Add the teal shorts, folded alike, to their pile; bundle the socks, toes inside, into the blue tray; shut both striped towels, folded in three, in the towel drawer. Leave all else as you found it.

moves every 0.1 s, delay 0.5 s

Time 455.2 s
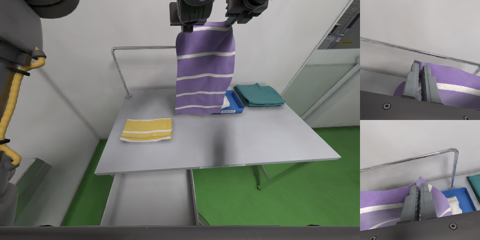C547 R550518398495552585600500506005e597489296 L505518396495531595600500505006e456487301 E500547

hold
hold
hold
hold
hold
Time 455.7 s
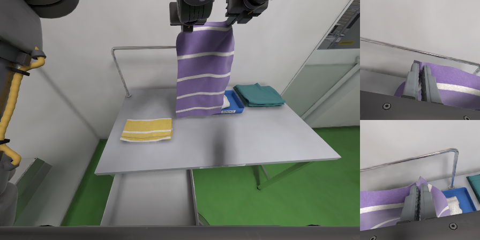C547 R550518398495552585600500506005e597489296 L505518396495531595600500505006e456487301 E500547

hold
hold
hold
hold
hold
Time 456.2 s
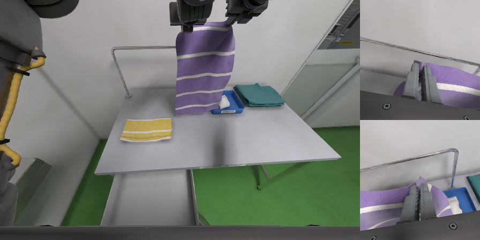C547 R550518398495552585600500506005e597489296 L505518396495531595600500505006e456487301 E500547

hold
hold
hold
hold
hold
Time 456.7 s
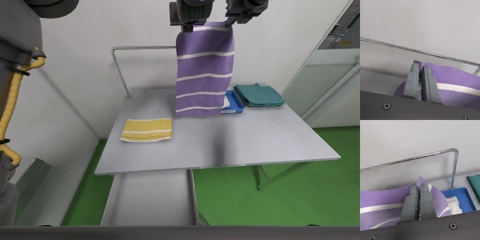C547 R550518398495552585600500506005e597489296 L505518396495531595600500505006e456487301 E500547

hold
hold
hold
hold
hold
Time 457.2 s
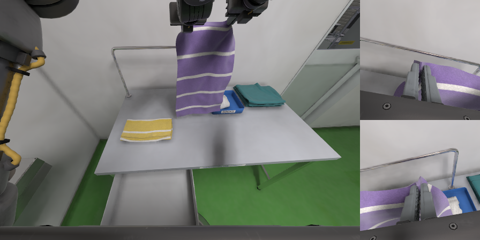C547 R550518398495552585600500506005e597489296 L505518396495531595600500505006e456487301 E500547

hold
hold
hold
hold
hold
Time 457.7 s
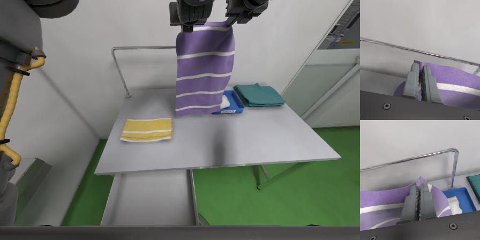C547 R550518398495552585600500506005e597489296 L505518396495531595600500505006e456487301 E500547

hold
hold
hold
hold
hold
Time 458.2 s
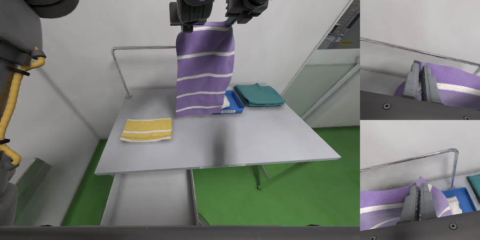C547 R550518398495552585600500506005e597489296 L505518396495531595600500505006e456487301 E500547

hold
hold
hold
hold
hold
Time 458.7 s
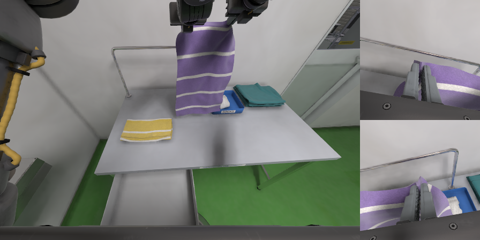C547 R550518398495552585600500506005e597489296 L505518396495531595600500505006e456487301 E500547

hold
hold
hold
hold
hold
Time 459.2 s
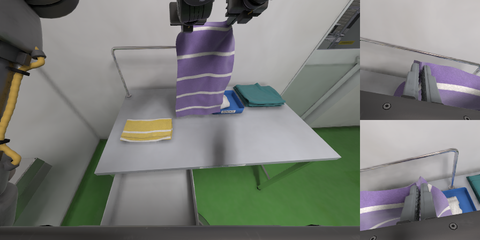C547 R550518398495552585600500506005e597489296 L505518396495531595600500505006e456487301 E500547

hold
hold
R500502500 L497502506501499500500
R498504501 L495505513502499500500
R497509501 L494510518
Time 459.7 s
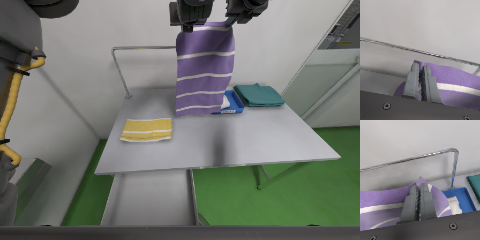C547 R550518398495552585600500506005e597489296 L505518396495531595600500505006e456487301 E500547

R497513501501501500500 L493514518502499501500
R499516499 L494517512502499501500
R501517497 L496519505503500500500
R502519492 L498519497502500500500
R503519487499500499500e508502498 L498520491
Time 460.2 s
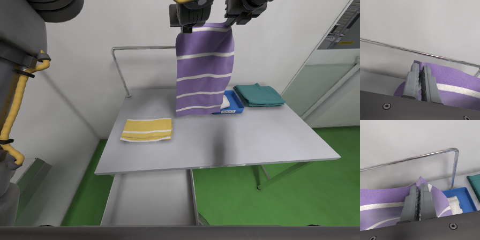C547 R549518398495552585600500506005e596489297 L504519399495530595600500506006e456488303 E500547

R503517482498500499500e508498495 L499516485499499501500
R504513479497500499500 L499513480
R503511476497500499500 L499510477498499500500
R503511475496500499500 L499510476498499500500
R503512476496501499500 L499510477497499500500
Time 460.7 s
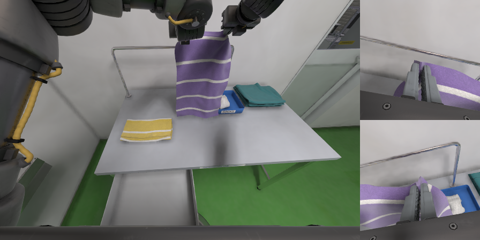C547 R548528396495551586600500505005e599492298 L503529401495527596600500505006e455494307 E500547

R503512477496500499500 L499512478496499500500e505492492
R503513478495500499500 L499513479496499500500e508488488
R504514478495500499500 L499513479496499500500e510487486
R504515479494501499500 L500514480495499500500e510489487
R503517480494500499500 L499516481495499500500e507493491
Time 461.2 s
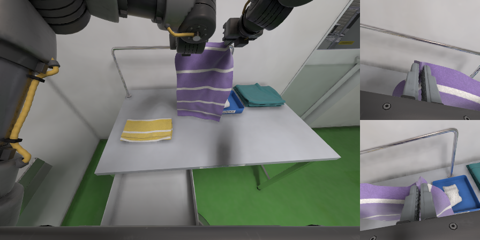C547 R549533387495555583600500506005e602491295 L504535392495530595600500505006e454493306 E500547

R503519481494500499500 L499518482494499500500
R503520482494500499500 L499519483494499501500
R503521482493500499500 L499520484494499501500e506499496
R503521483493500498500 L499520485495499500500e509496493
R503518486495500498500 L499517488496499500500e508496494
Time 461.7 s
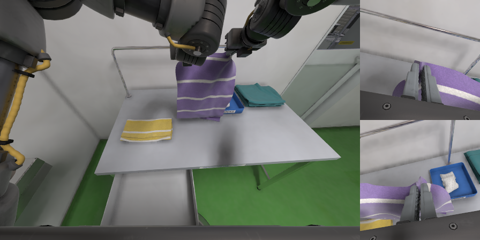C547 R549540376496561579600501505005e605491293 L505541382495537593600499506006e457488301 E500547

R502514490496500499500 L498512491497499500500
L498507496
hold
hold
hold
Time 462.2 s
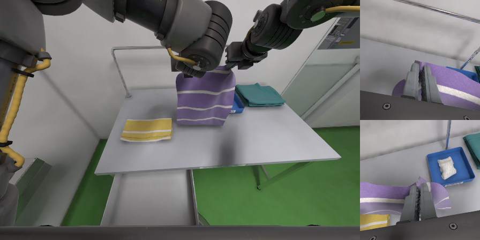C547 R550550368496569572600500506005e607492293 L505552373495545589600500506006e460486299 E500547

hold
hold
hold
hold
hold
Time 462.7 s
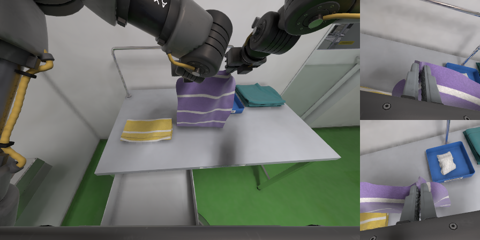C547 R550552367496570571600501505005e607493293 L505554372495547588600499506006e461487299 E500547

hold
hold
hold
hold
hold
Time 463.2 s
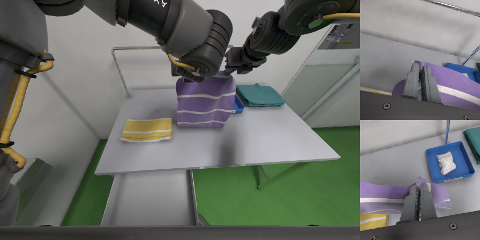C547 R550552367496570571600501505005e607493293 L505554372495547588600500506006e461487299 E500547

hold
hold
hold
hold
hold
